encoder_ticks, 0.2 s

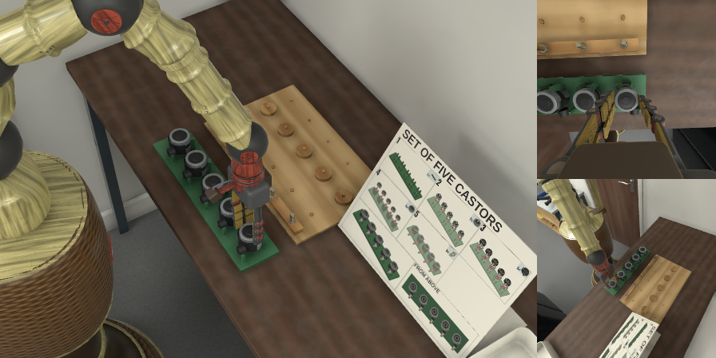R joints 6 14 44 98 0 25 -24, 508 -50 75, 0 0 -100, 31 -95 0, 48. Torso joints 258. Base. Camera 314 -1071 1491, 14 62 -77, 97 -23 -1
2118,2204,2545,3158,2051,2330,1771,48,258,0,0,2048

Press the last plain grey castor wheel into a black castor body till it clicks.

2117,2209,2546,3156,2050,2327,1773,58,258,0,0,2048
